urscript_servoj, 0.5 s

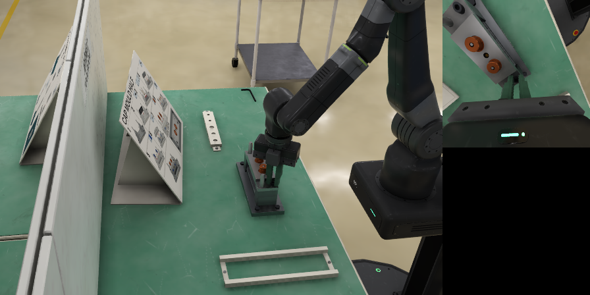R joints -9 32 107 0 42 130, 448 -3 89, -1 0 -100, -86 51 1, 11. Torso joints 444. Base. Camera 797 1026 917, -16 -81 -56, -99 17 4
servoj([-0.1595, 0.5536, 1.8670, 0.0012, 0.7267, 2.2674])
rq_move(231)
set_torso([0.444])
set_base([0.000, 0.000, 0.0000])

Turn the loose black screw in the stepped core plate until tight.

servoj([-0.1587, 0.5562, 1.8640, 0.0020, 0.7293, 2.2706])
rq_move(196)
set_base([0.000, 0.000, -0.0003])
